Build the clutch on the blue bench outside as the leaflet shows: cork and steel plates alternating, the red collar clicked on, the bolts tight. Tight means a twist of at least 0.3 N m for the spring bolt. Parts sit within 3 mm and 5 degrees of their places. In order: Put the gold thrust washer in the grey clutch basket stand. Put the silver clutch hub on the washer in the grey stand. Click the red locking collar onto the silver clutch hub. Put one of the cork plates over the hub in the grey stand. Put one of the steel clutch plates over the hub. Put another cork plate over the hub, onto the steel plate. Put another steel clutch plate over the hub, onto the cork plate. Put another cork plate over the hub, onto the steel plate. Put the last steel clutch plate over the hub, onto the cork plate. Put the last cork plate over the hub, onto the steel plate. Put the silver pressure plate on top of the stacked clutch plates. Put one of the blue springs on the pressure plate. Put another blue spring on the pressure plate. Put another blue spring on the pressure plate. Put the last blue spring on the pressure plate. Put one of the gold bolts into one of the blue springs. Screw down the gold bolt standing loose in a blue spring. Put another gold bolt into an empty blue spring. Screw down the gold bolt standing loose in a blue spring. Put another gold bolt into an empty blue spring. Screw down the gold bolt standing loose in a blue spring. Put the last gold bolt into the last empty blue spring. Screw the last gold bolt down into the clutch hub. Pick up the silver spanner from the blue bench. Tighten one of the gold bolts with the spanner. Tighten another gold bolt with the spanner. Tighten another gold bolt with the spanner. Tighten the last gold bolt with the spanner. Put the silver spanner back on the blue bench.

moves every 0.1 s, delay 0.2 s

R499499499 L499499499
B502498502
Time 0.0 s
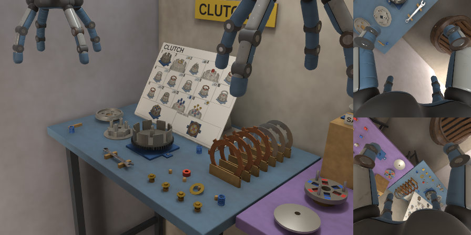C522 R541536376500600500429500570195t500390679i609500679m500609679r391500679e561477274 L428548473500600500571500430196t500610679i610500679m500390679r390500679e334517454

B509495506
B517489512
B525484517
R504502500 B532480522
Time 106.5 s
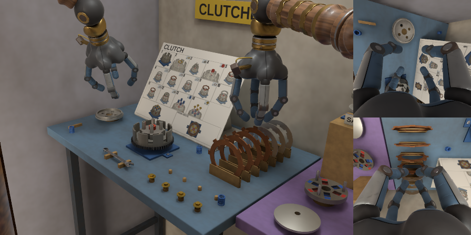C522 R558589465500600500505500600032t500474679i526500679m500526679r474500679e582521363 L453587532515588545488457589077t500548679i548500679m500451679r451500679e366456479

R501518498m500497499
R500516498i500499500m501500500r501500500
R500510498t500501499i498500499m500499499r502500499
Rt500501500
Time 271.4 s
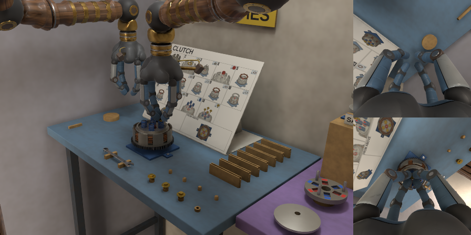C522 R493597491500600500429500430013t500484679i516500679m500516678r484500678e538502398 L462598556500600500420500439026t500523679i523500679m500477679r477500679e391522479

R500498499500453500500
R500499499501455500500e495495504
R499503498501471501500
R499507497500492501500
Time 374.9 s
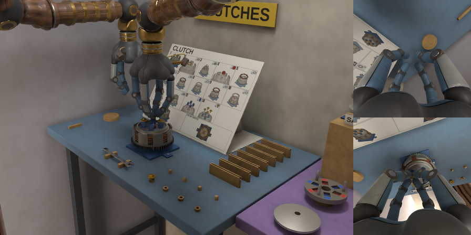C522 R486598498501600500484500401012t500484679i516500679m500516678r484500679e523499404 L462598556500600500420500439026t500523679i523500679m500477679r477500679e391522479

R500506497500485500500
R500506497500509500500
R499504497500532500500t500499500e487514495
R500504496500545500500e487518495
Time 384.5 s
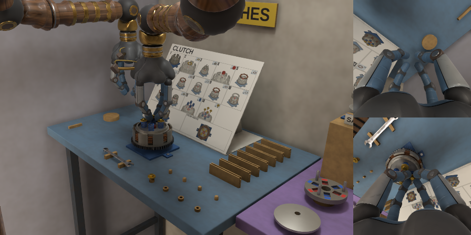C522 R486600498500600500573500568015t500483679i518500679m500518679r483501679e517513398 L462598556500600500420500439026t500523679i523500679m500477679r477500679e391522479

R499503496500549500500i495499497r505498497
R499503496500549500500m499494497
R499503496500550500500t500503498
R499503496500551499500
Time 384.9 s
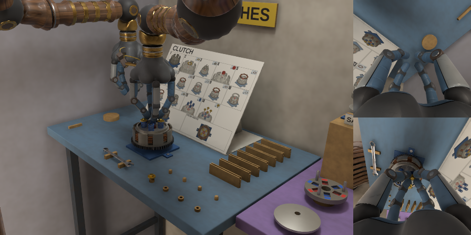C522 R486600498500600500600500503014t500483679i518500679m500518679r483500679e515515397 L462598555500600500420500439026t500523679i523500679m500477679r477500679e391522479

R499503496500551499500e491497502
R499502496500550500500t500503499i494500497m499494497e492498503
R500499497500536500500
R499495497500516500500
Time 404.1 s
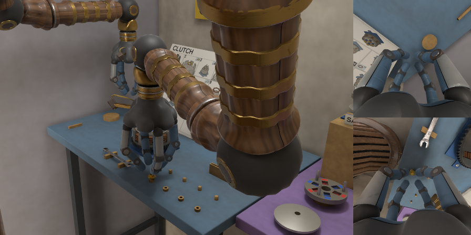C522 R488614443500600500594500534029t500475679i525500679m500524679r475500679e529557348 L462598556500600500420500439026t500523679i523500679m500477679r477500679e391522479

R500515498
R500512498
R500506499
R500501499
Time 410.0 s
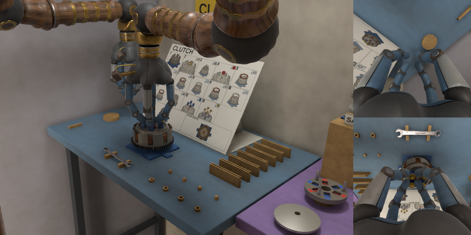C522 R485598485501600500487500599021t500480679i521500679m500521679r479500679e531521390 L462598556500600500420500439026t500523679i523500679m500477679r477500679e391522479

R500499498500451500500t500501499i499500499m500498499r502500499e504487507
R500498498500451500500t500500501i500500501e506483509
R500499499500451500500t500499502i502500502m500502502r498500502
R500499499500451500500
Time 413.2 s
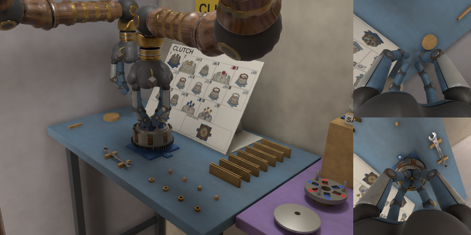C522 R485599485500600501436499576015t500483679i517500679m500517679r483500679e529523389 L462598556500600500420500439026t500523679i523500679m500477679r477500679e391522479

R500503498500551500500m500497499
R500503497500551500500t500503499
R500503497500551500500r504501499
R500503498499551499500m501497498
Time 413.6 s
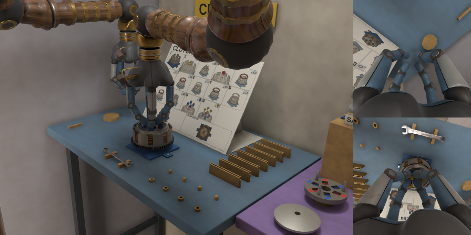C522 R485599485500600501505499600014t500483679i516500679m499517679r482500679e525526388 L462598555500600500420500439026t500523679i523500679m500477679r477500679e391521479

R499504498499551499500r504500498e488502500
R499504497500551500500m501496498e491504499
R500503497501551500500r505500497
R500503497500551499500r505500498
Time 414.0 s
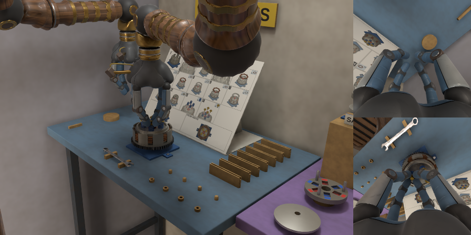C522 R485599485501600500572500569014t500484679i516500679m500517679r482500679e521528387 L462598555500600500420500439026t500523679i523500679m500477679r477500679e391522479

R499504497500552499500
R499504497500552500500r505499498
R500503497500551500500m500495498
R500504497500551500500t500502499m500494498e490502500
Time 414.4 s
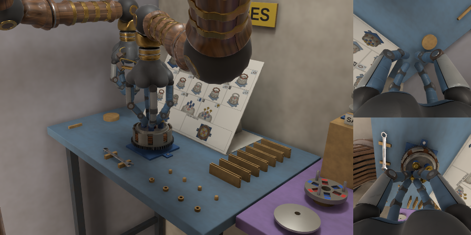C522 R485599485500600500600500500014t500484679i517500679m500518679r483501679e517531385 L462598556500600500420500439026t500523679i523500679m500477679r477500679e391522479

R499504497500551499500e491501500
R499502497500543499500m499494498
R500497496500524500500
R500495496i496500498m499494497
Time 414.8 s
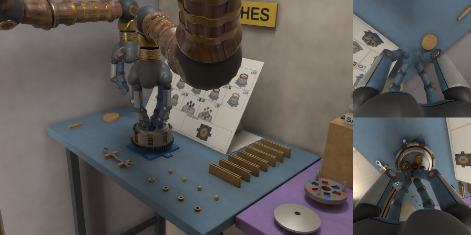C522 R485599485500600500574500432014t500484679i517500679m501518680r484501679e513533384 L462598556500600500420500439026t500523679i523500679m500477679r477500679e391522479

R500496497m499494497
Rt500499500m500499499r498500501
Rm500503501r497500501
Rt500498501i499500500
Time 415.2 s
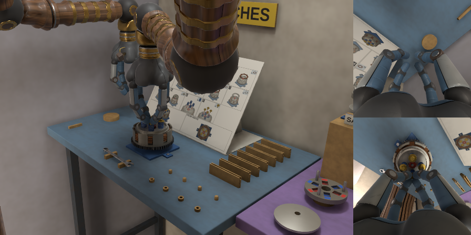C522 R485598485500600500564500424007t500486678i515500678m500512677r487500677e513534384 L462598556500600500420500439026t500523679i523500679m500477679r477500679e391522479

R500499498500492500500
R500499498500472500500i500499500m500502501
R500499498500456500500
R500499499500450500500i500499500
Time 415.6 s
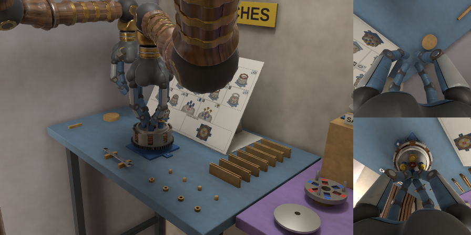C522 R485598485500600500572500431012t500484679i515501678m500515678r484500678e514533384 L462598556500600500420500439026t500523679i523500679m500477679r477500679e391522479

R500499499500449500500
R500499498500449501500i501500500e511490507
R501499498500449501500
R501499499500449500500
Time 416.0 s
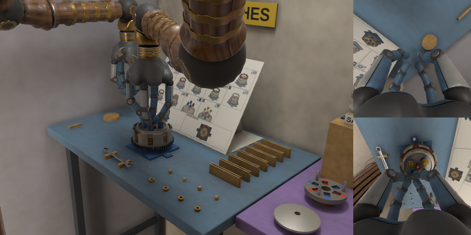C522 R485598485501600500600499499013t500483679i515500679m500516679r484500678e518531385 L462598556500600500420500439026t500523679i523500679m500477679r477500679e391522479

R500499498500449500500
R500499498500449501500
R500499498500449501500e510488508
R500498499500449500500
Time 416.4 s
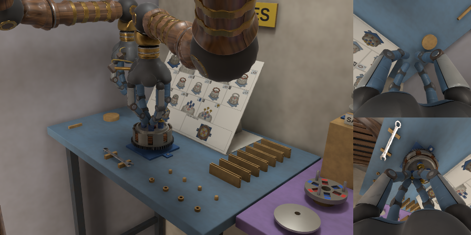C522 R485598485501600500572499570013t500483679i516500678m500516679r484500678e523529386 L462598556500600500420500439026t500523679i523500679m500477679r477500679e391522479

R501499499500449500500
R500499498499449501500
R500499498499450501500
R500499498500451500500
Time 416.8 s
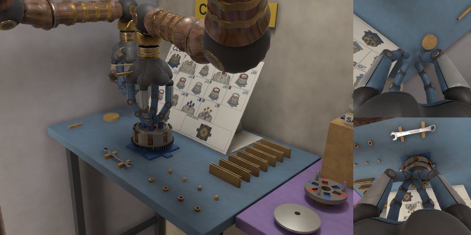C522 R485598485501600501502499600013t500483679i516500678m500516679r484500678e527525388 L462598556500600500420500439026t500523679i523500679m500477679r477500679e391521479

R500498498501451500500e508488508
R500498499500451501500
R501499499500451500500
R500499498500451500500
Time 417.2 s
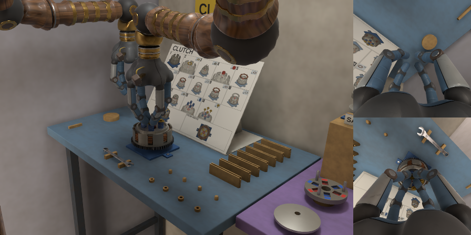C522 R485598485500600501427500568013t500483679i516500678m500516679r484500678e531521390 L462598556500600500420500439026t500523679i523500679m500477679r477500679e391522479

R500499498500451500500
R500498499500452500500
R500499498500452501500e502487508
R500499498500451501500
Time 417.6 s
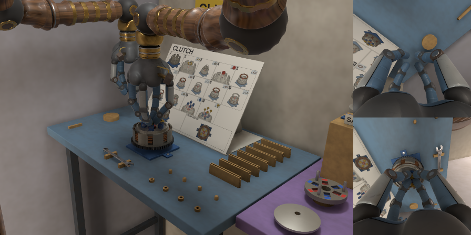C522 R485598485500600501400500509013t500483679i516500678m500516679r484500678e534518392 L462598556500600500420500439026t500523679i523500679m500477679r477500679e391522479

R501498499500451500500
R500499498500451500500
R499498498500451500500
R500499498500451500500e500489507
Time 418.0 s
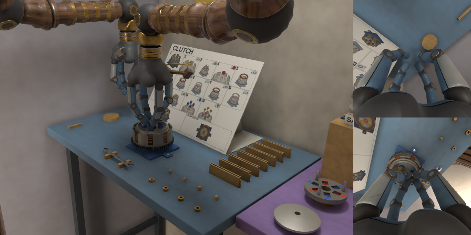C522 R485598485500600500420500440013t500483679i516500678m500516679r484500678e536513393 L462598556500600500420500439026t500523679i523500679m500477679r477500679e391521479

R500499498500451500500
R500499499500455501500e500486507
R500503499500472501500
R501506499500494500500
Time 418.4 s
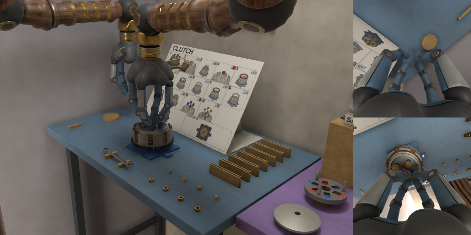C522 R485598485500600499482499402013t500483679i516500678m500516679r484500678e537509396 L462598556500600500420500439026t500523679i523500679m500477679r477500679e391522479

R500506498500519500500
R500504498500538500500i501500501
R499504497500547500500r500500501
R499503497500549500500i500501501r500500501
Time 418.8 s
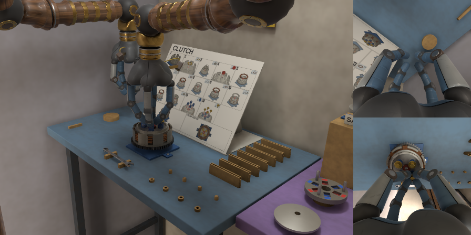C522 R486599485500600500478500402014t500483679i516499678m500517679r484500678e536510395 L462598555500600500420500439026t500523679i523500679m500477679r477500679e391522479

R499503497500549500500t500501499
R500503497500550500500m499499500
R499503497500551499500t500502499
R499503497500551499500i498501499r501499499
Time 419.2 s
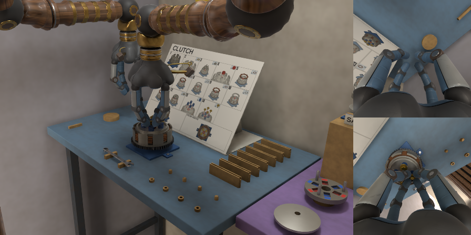C522 R486599485499600500419499441014t500483679i518500680m501517679r483500680e535514393 L462598556500600500420500439026t500523679i523500679m500477679r477500679e391522479

R499503497500551500500i497501499m499498499e491508498
R499503497500551500500
R499503498500551500500i497501498m499498499r502500499
R500503497500551500500t500503499
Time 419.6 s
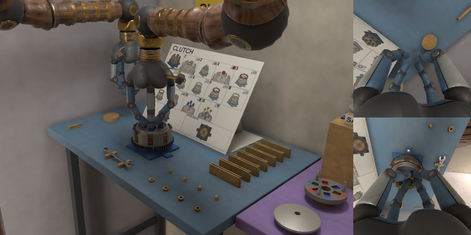C522 R485599485500600501402499522014t500483679i518500680m500517679r483500679e533518391 L462598556500600500420500439026t500523679i523500679m500477679r477500679e391522479

R500503497500551500500
R499503498499551500500t500503499i497501499r503500499e489505500
R499503498499551500500m499497499
R499503498500551499500i496501499
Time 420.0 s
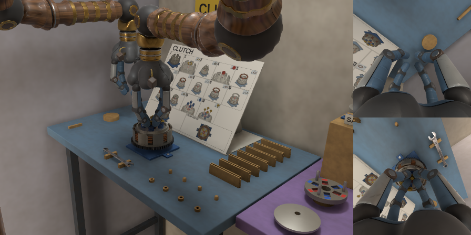C522 R486600485500600501436499577015t500483679i517500679m500517679r482500679e530522390 L462598556500600500420500439026t500523679i523500679m500477679r477500679e391522479

R499503497500551499500t500504498
R499503497500551500500i496501498r504499498
R500503498500551500500e489504498
R500503497500551500500m500496498
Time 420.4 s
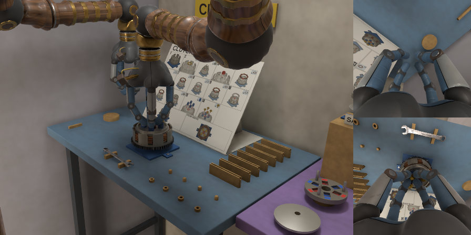C522 R485599485500600500507500600014t500483679i517500679m499517679r482500680e525526388 L462598556500600500420500439026t500523679i523500679m500477679r477500679e391522479

R499503497500551499500r505499498
R499503498500551499500i496500498
R499503497500551500500e489504499
R500503497500551500500
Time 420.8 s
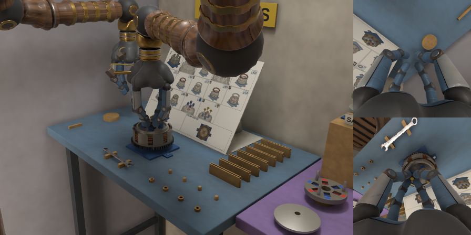C522 R485600485501600500573500568014t500484679i517501679m499517679r482500679e521529387 L462598556500600500420500439026t500523679i523500679m500477679r477500679e391522479

R500503497500551499500m500495497r506499497
R499503497500551499500
R499503497500551500500m500494498
R499503497500551500500m500494498e490503499
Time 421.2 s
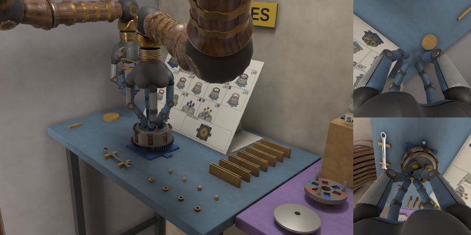C522 R486600485500600499600500499014t500484679i517501679m500517679r483500679e517531385 L462598556500600500420500439026t500523679i523500679m500477679r477500679e391522479

R499503497500551499500i495499498
R499503497500549499500
R499499497500532500500m500493497
R499495496500513500500i494500497
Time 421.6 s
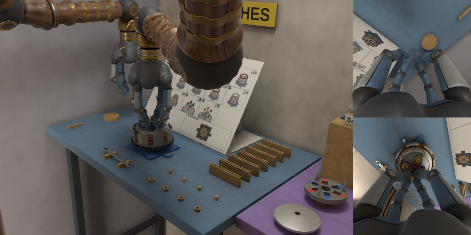C522 R486600485500600499572500431014t500484679i517500679m500518680r484500679e513533384 L462598556500600500420500439026t500523679i523500679m500477679r477500679e391522479

R500495496
R500498497t500501500m499496498r500500501
R500499498t500498501m499502501r497501502
Rm500504502
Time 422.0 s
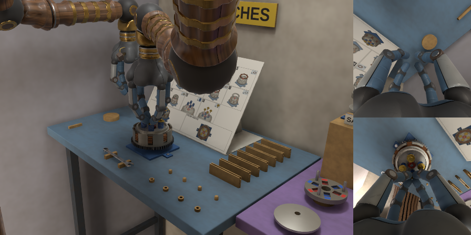C522 R485598485500600499557500418006t500486678i514499678m500512677r487499678e513534384 L462598556500600500420500439026t500523679i523500679m500477679r477500679e391522479

R500499498500497500500i498501499
R500499498500481500500m500503501
R500499498500461500500i499501499r499500500
R500499498500451500500e510490507
R500499498500450500500i499499499
